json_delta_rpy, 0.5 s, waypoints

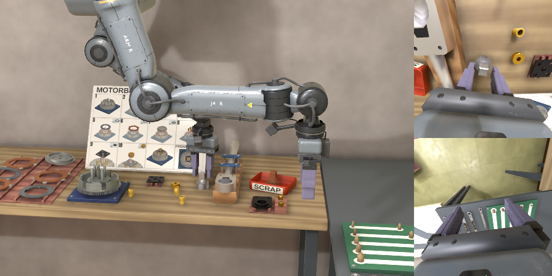R 505 -243 217, 0 0 -100, 0 100 0, 94. L 199 271 52, 0 0 -100, -97 23 0, 38. Base. Camera 425 -1711 775, -10 95 -29, 99 11 0

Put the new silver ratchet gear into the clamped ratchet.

{"left": {"position": {"x": 0.0, "y": 0.0, "z": -6.0}, "grip": 0.00}, "base": {"forward": -0.1, "left": 0.1, "turn_left": 0.0}}
